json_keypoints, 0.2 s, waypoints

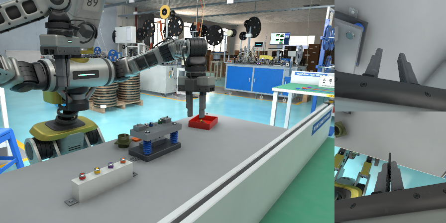R 374 -229 1052, 0 0 -100, 52 -85 0, 5. L 581 104 943, 7 -2 -100, 99 13 7, 32. Base. Camera 1033 -564 1143, -63 74 -24, 75 66 2
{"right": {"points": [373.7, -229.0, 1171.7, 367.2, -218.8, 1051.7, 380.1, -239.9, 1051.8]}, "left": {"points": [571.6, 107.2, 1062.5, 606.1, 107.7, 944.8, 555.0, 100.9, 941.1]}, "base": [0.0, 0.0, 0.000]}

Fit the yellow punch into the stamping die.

{"right": {"points": [373.9, -229.5, 1171.1, 368.6, -221.2, 1051.1, 379.0, -238.3, 1051.2]}, "left": {"points": [584.2, 81.0, 1048.9, 611.8, 80.5, 929.3, 560.1, 79.2, 928.5]}, "base": [0.4, -0.1, 0.000]}
